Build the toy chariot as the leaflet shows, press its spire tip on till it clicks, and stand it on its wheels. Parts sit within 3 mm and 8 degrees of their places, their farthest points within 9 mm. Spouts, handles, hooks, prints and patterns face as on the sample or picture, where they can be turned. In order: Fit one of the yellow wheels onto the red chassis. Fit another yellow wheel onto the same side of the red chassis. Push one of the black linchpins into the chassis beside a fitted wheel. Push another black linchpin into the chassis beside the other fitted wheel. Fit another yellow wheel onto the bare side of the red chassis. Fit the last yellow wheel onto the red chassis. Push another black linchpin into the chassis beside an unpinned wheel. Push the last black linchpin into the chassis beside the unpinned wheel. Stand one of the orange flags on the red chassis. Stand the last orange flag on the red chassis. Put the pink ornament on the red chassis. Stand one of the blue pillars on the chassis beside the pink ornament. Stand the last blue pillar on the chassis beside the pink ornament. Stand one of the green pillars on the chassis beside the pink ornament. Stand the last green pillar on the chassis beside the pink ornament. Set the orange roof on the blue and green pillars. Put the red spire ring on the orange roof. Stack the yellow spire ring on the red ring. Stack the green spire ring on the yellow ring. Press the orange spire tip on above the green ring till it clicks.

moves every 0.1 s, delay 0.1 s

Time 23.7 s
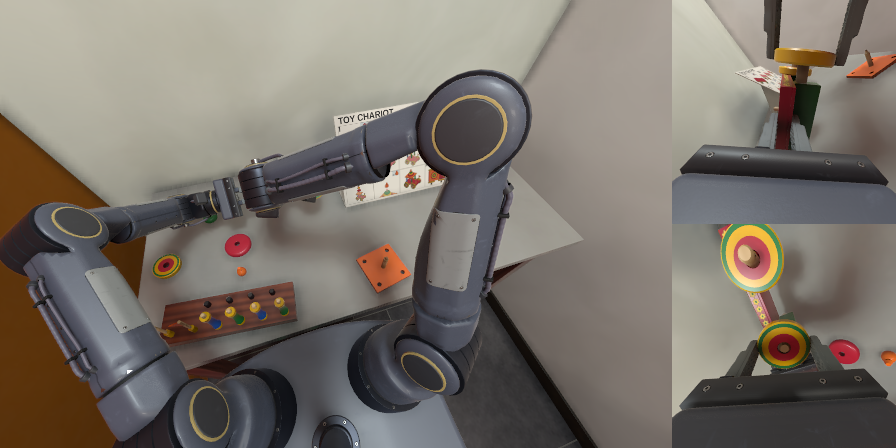C555 R458624360481577561497562422072e534538307 L450635374595500530523564427017e395581299

R500503502
R500503502
R500503502
R500503502
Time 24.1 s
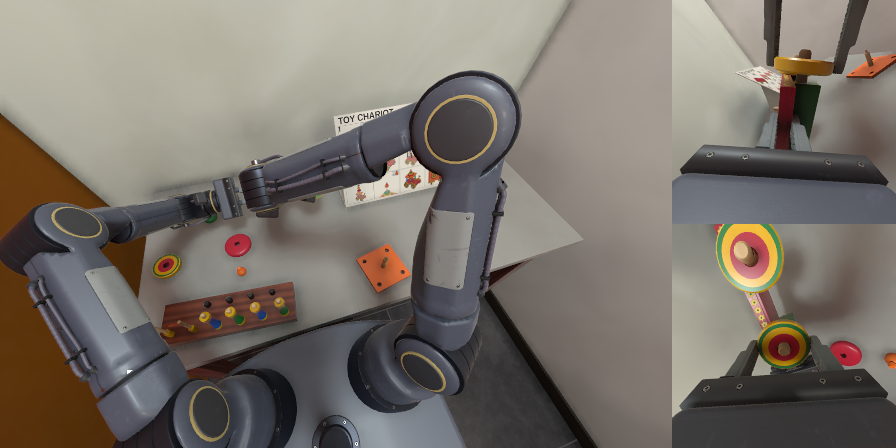C555 R457625361481577561497562422072e533538308 L450635374595500530523564427017e395581299

R500503503
R500503503
R500503502
R500502501
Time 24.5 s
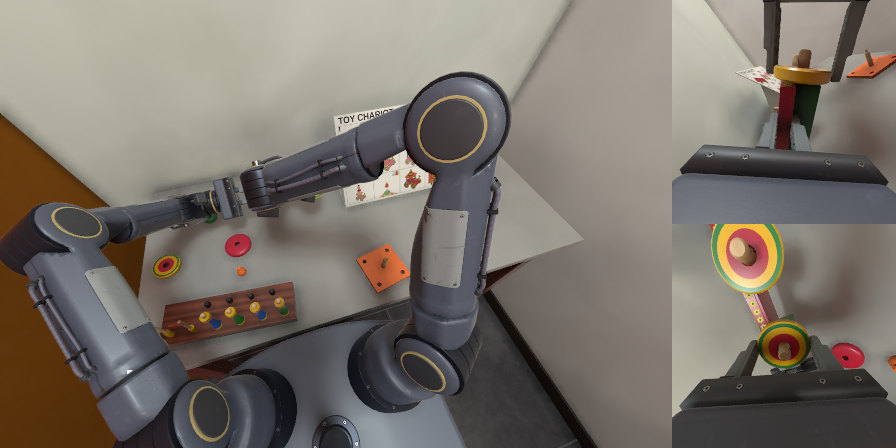C555 R457627362481577561497562422072e532539309 L450635374595500530523564427017e395581299

hold
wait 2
R501499499500500500513
hold
hold
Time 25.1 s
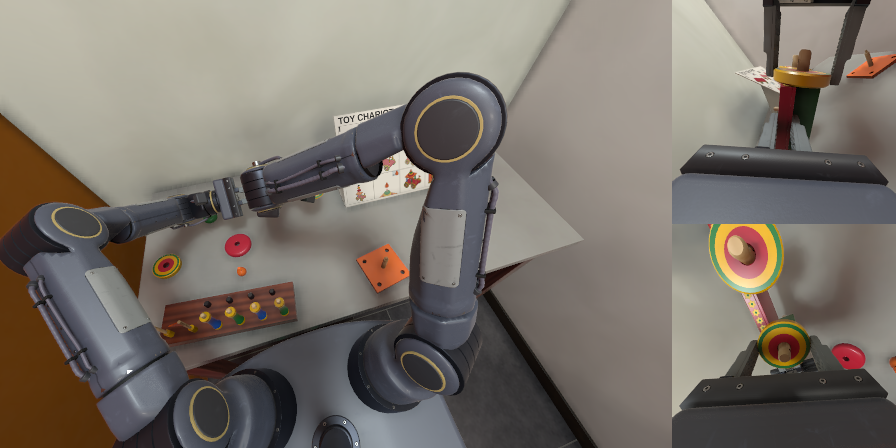C555 R457628363481577561497562422072e531539310 L450635374595500530523564427017e395581299

hold
hold
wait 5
R501498497
R501495494500501500500
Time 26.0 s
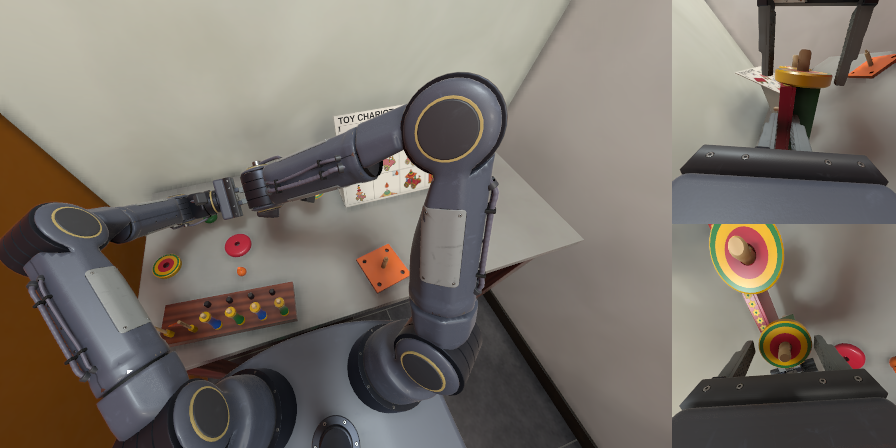C555 R457628363481577561497562422085e531539310 L450635374595500530523564427017e395581299

R502491488498503501460 L501498498501500498500
R504487479495508502460 L502498497502500499500
R505485469491514503460 L503499495504500500500
R504486460488519504500 L505500492507500501500
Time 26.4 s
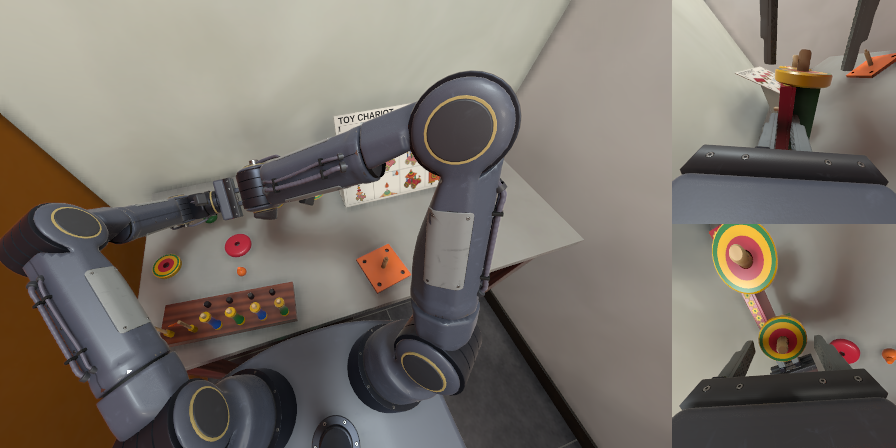C555 R458624358484579560492559420085e533538307 L450636373595500530522565427017e395581299

R503491454485522504500 L506501490510500503500
R503498451484525504460 L507502487512501504500
R503506450483527505500 L508503485514501505500
R503515451483526505500 L509504483515501506500
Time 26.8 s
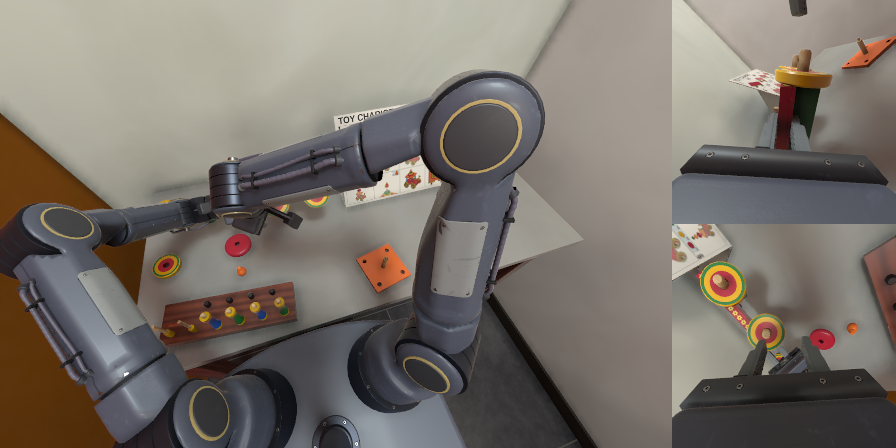C555 R459621339495589546462541417045e532536303 L452637370595503530517576437017e394579297

R502522452482526505500 L509504482516501506500
R502526456483526505500 L509504483516501506500
R501531459483526505500 L510504482516502506500
R501536464484523505500 L510504482516502506500
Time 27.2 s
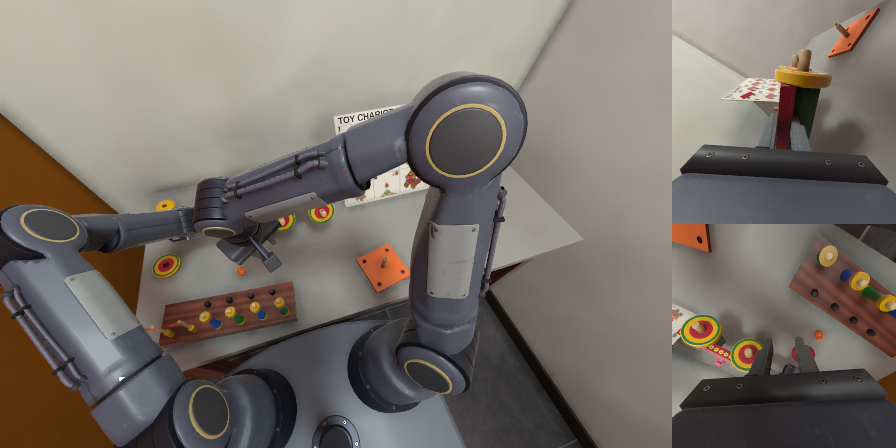C555 R459629319502597523429517431031e528536302 L456640363595507530507589456017e392577294

R501537471487519504500 L510505482516502506500
R501536479491514503500 L509505483516502506500
R501530487495508502500 L508504484514502505500
R501521494498503501500 L507505486512502504500
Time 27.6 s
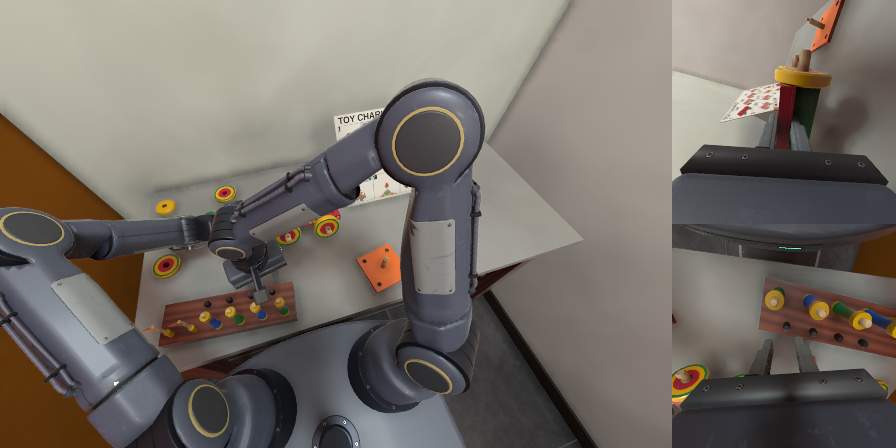C555 R459645307500600503412501453031e522539306 L460643355595512529495597478017e391575291

R500512498 L507505489510502503500
R501505500 L505505492507501502500
R501501500 L503505494505501501500
L502504497
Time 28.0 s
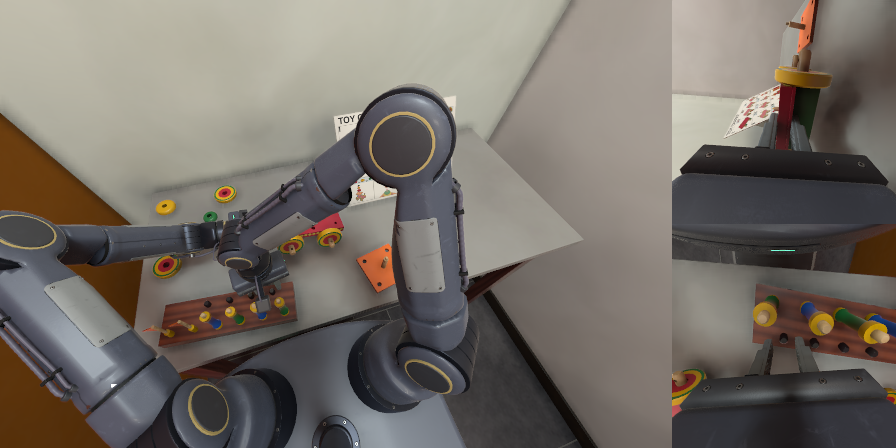C555 R459652306499600502410500456031e518541307 L462646351595515529487599493017e389575290

L502503499
L501501499501500498500
L501500499
hold
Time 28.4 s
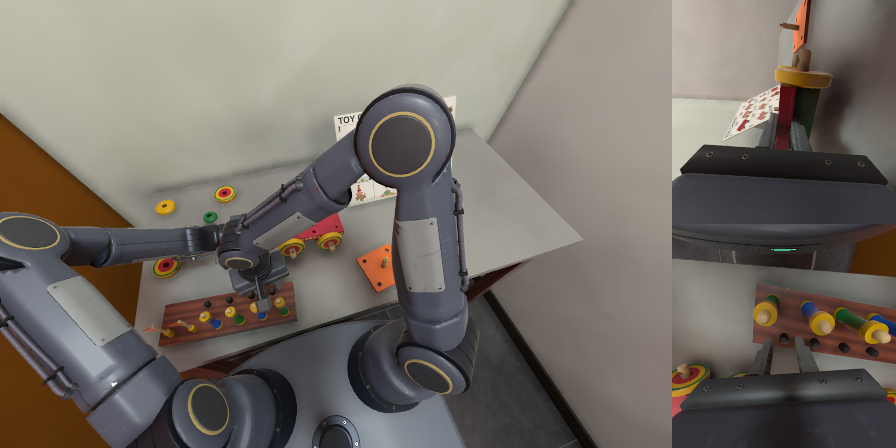C555 R459652306499600502410500456031e518541307 L462648350595515529486599495017e389576290

hold
hold
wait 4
L501497499
hold
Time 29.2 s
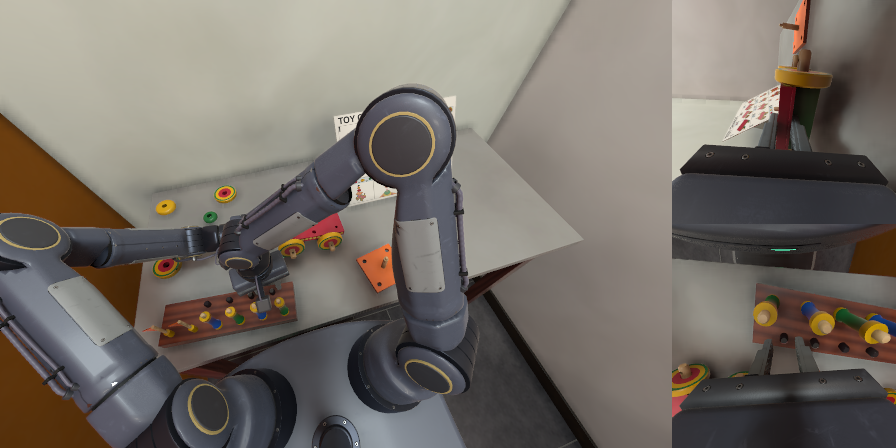C555 R459652306499600502410500456031e518541307 L463648350595515529486599495017e389577291

hold
hold
R501502499
R501505500e498504506
R501509500
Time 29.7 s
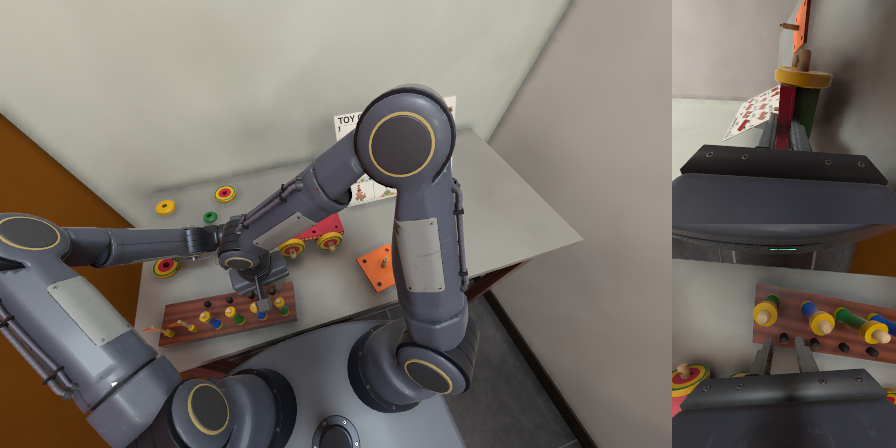C555 R459652306499600502410500456031e518541307 L462648350595515529486599495017e389576290

R501512500
R501513499
R501511499
R501508499
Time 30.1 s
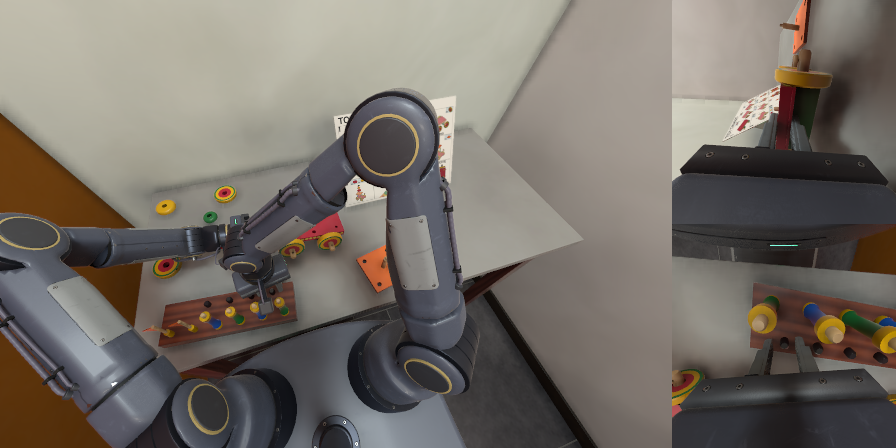C555 R459657306499600502410500456031e515543309 L463648350595515529486599495017e389576290

R500504500
hold
hold
R501499499500500500469
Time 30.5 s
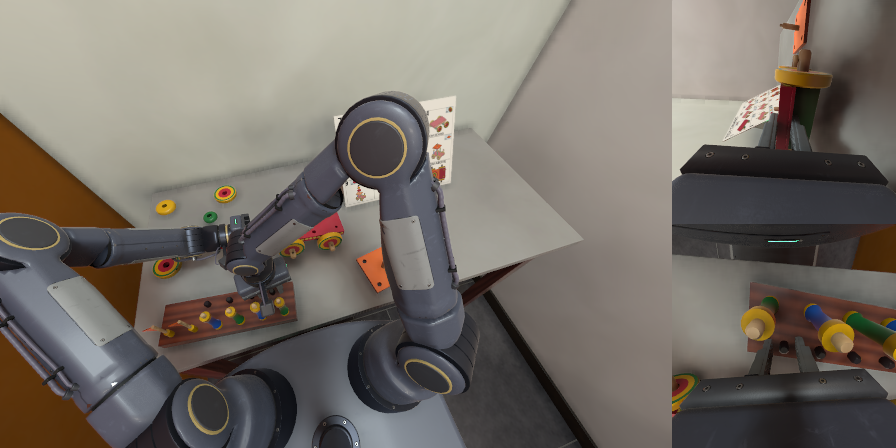C555 R459659306499600502410500456031e514544310 L463648350595515529486599495017e389576290

hold
hold
hold
hold
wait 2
